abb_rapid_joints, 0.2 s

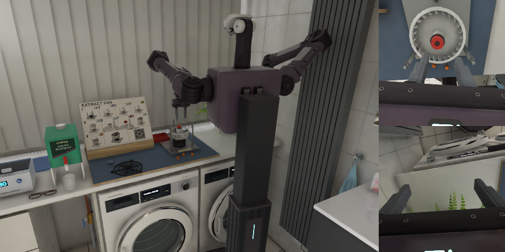R joints -5 132 3 129 -58 29 135, 366 -342 315, 0 0 -100, -9 100 0, 110. L joints 113 23 -127 84 -65 24 -30, 556 153 233, 0 0 -100, 2 -100 0, 44. Torso joints 902. Base. Camera -956 533 739, 90 -26 -34, -28 -96 0
T_ROB_R: MoveAbsJ [-5.3,132.2,2.9,128.6,-58.1,29.3,134.9], vmax, fine, tool0;
T_ROB_R: g_MoveTo 110.0;
T_ROB_L: MoveAbsJ [113.4,22.6,-127.2,83.6,-64.6,24.5,-29.5], vmax, fine, tool0;
T_ROB_L: g_MoveTo 44.2;
Set_torso [902.0];
Set_base [0.0,0.0,0.0];

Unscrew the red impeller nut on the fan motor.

T_ROB_R: MoveAbsJ [-5.2,132.2,2.9,128.6,-58.1,29.4,134.9], vmax, fine, tool0;
T_ROB_L: MoveAbsJ [112.3,22.5,-127.1,82.5,-64.5,23.7,-56.9], vmax, fine, tool0;
Set_base [0.2,-0.1,0.0];
